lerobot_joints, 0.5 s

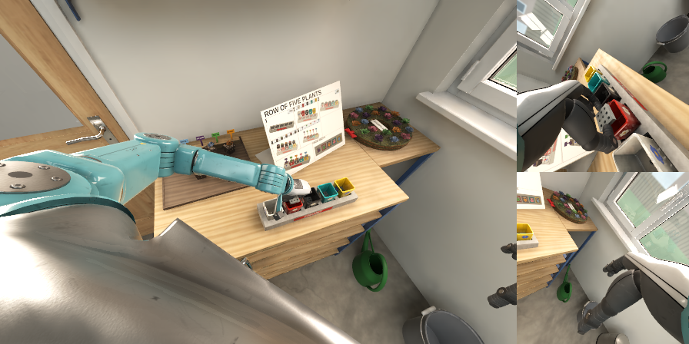R joints 25 50 -16 144 35 -113 61, 370 -291 293, 0 0 -100, 95 -31 0, 96, tips 15 -12 123, 21 106 124, 4 106 125. L joints 49 39 -82 107 20 -56 37, 439 114 83, 14 16 -98, -77 64 -1, 20, tips 16 -21 107, 17 -67 108, 6 -44 67. Torso joints 465. Base. Head 32 52. Camera 90 40 656, 53 33 -78, 53 -85 0
{"right_j1.pos": 24.9, "right_j2.pos": 50.1, "right_j3.pos": -16.4, "right_j4.pos": 143.9, "right_j5.pos": 34.9, "right_j6.pos": -112.7, "right_j7.pos": 60.7, "right_grip.pos": 100, "right_thumb_x.pos": 15.0, "right_thumb_y.pos": -12.1, "right_thumb_z.pos": 123.1, "right_index_x.pos": 21.2, "right_index_y.pos": 105.7, "right_index_z.pos": 124.2, "right_middle_x.pos": 4.1, "right_middle_y.pos": 106.3, "right_middle_z.pos": 125.3, "left_j1.pos": 49.1, "left_j2.pos": 38.8, "left_j3.pos": -82.0, "left_j4.pos": 106.7, "left_j5.pos": 20.2, "left_j6.pos": -55.6, "left_j7.pos": 37.4, "left_grip.pos": 21, "left_thumb_x.pos": 16.1, "left_thumb_y.pos": -20.6, "left_thumb_z.pos": 106.8, "left_index_x.pos": 17.2, "left_index_y.pos": -66.8, "left_index_z.pos": 107.7, "left_middle_x.pos": 6.2, "left_middle_y.pos": -44.2, "left_middle_z.pos": 67.5, "t1.pos": 465.4, "forward.pos": 0.0, "left.pos": 0.0, "turn_left.pos": 0.0, "pan.pos": 32.1, "tilt.pos": 51.7}

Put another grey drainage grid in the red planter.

{"right_j1.pos": 24.9, "right_j2.pos": 50.1, "right_j3.pos": -16.4, "right_j4.pos": 143.9, "right_j5.pos": 34.9, "right_j6.pos": -112.7, "right_j7.pos": 60.7, "right_grip.pos": 100, "right_thumb_x.pos": 15.0, "right_thumb_y.pos": -12.0, "right_thumb_z.pos": 123.1, "right_index_x.pos": 21.2, "right_index_y.pos": 105.6, "right_index_z.pos": 124.3, "right_middle_x.pos": 4.0, "right_middle_y.pos": 106.3, "right_middle_z.pos": 125.3, "left_j1.pos": 47.5, "left_j2.pos": 37.4, "left_j3.pos": -82.1, "left_j4.pos": 105.1, "left_j5.pos": 17.1, "left_j6.pos": -55.6, "left_j7.pos": 38.7, "left_grip.pos": 18, "left_thumb_x.pos": 15.8, "left_thumb_y.pos": -21.4, "left_thumb_z.pos": 106.4, "left_index_x.pos": 17.2, "left_index_y.pos": -64.1, "left_index_z.pos": 106.8, "left_middle_x.pos": 6.2, "left_middle_y.pos": -44.2, "left_middle_z.pos": 67.1, "t1.pos": 465.4, "forward.pos": -0.1, "left.pos": 0.0, "turn_left.pos": 0.0, "pan.pos": 32.0, "tilt.pos": 51.7}
